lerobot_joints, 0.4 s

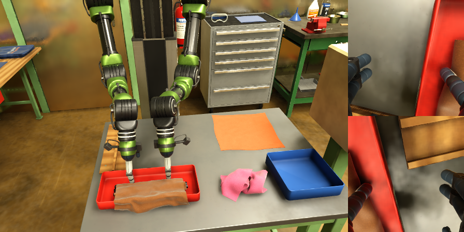R joints -19 31 69 -8 -72 -162, 649 -35 884, -19 0 -98, -98 -3 19, 100, tips 0 -59 146, 12 58 147, -12 57 147. L joints -14 26 77 -10 -75 -160, 633 93 884, -19 -2 -98, 98 10 -19, 99, tips 0 59 145, 12 -58 147, -12 -58 147. Torso joints 658. Base. Camera 1353 162 1560, -84 -4 -54, -3 100 -4
{"right_j1.pos": -18.9, "right_j2.pos": 30.9, "right_j3.pos": 68.9, "right_j4.pos": -8.5, "right_j5.pos": -71.7, "right_j6.pos": -162.1, "right_grip.pos": 79, "right_thumb_x.pos": 0.0, "right_thumb_y.pos": -59.3, "right_thumb_z.pos": 145.8, "right_index_x.pos": 11.5, "right_index_y.pos": 58.0, "right_index_z.pos": 146.9, "right_middle_x.pos": -11.5, "right_middle_y.pos": 57.2, "right_middle_z.pos": 146.9, "left_j1.pos": -14.0, "left_j2.pos": 25.7, "left_j3.pos": 77.3, "left_j4.pos": -9.8, "left_j5.pos": -75.4, "left_j6.pos": -160.2, "left_grip.pos": 79, "left_thumb_x.pos": 0.0, "left_thumb_y.pos": 58.8, "left_thumb_z.pos": 145.5, "left_index_x.pos": 11.5, "left_index_y.pos": -57.7, "left_index_z.pos": 146.5, "left_middle_x.pos": -11.5, "left_middle_y.pos": -57.8, "left_middle_z.pos": 146.7, "t1.pos": 657.6, "forward.pos": 0.0, "left.pos": 0.0, "turn_left.pos": 0.0}

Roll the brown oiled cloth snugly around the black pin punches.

{"right_j1.pos": -18.7, "right_j2.pos": 32.5, "right_j3.pos": 66.2, "right_j4.pos": -8.5, "right_j5.pos": -70.5, "right_j6.pos": -162.0, "right_grip.pos": 79, "right_thumb_x.pos": 0.0, "right_thumb_y.pos": -58.8, "right_thumb_z.pos": 145.7, "right_index_x.pos": 11.5, "right_index_y.pos": 57.6, "right_index_z.pos": 146.8, "right_middle_x.pos": -11.5, "right_middle_y.pos": 57.6, "right_middle_z.pos": 146.9, "left_j1.pos": -13.7, "left_j2.pos": 27.1, "left_j3.pos": 75.0, "left_j4.pos": -9.7, "left_j5.pos": -74.5, "left_j6.pos": -160.4, "left_grip.pos": 80, "left_thumb_x.pos": 0.0, "left_thumb_y.pos": 59.5, "left_thumb_z.pos": 145.4, "left_index_x.pos": 11.5, "left_index_y.pos": -57.4, "left_index_z.pos": 146.5, "left_middle_x.pos": -11.5, "left_middle_y.pos": -57.5, "left_middle_z.pos": 146.6, "t1.pos": 657.5, "forward.pos": 0.0, "left.pos": -0.2, "turn_left.pos": 0.0}
